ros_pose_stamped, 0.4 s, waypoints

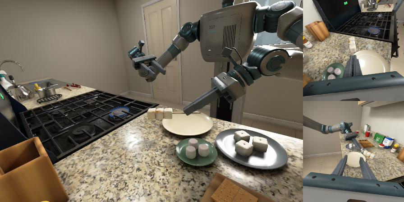R 562 -145 188, 26 89 -37, 95 -31 -7, 49. L 684 80 92, 43 -70 -58, -85 -52 0, 2. Camera 1071 297 308, -66 -66 -36, -67 73 -11
right_pose: {position: {x: 0.5619, y: -0.1450, z: 0.1875}, orientation: {x: -0.681, y: -0.470, z: -0.436, w: 0.355}}
right_gripper: {position: 0.0492}
left_pose: {position: {x: 0.6843, y: 0.0802, z: 0.0916}, orientation: {x: 0.775, y: -0.433, z: 0.402, w: 0.224}}
left_gripper: {position: 0.0017}

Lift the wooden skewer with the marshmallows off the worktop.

right_pose: {position: {x: 0.6078, y: -0.0529, z: 0.1524}, orientation: {x: -0.644, y: -0.571, z: -0.371, w: 0.348}}
right_gripper: {position: 0.0532}
left_pose: {position: {x: 0.6374, y: 0.1860, z: 0.0948}, orientation: {x: 0.697, y: -0.547, z: 0.365, w: 0.285}}
left_gripper: {position: 0.0000}
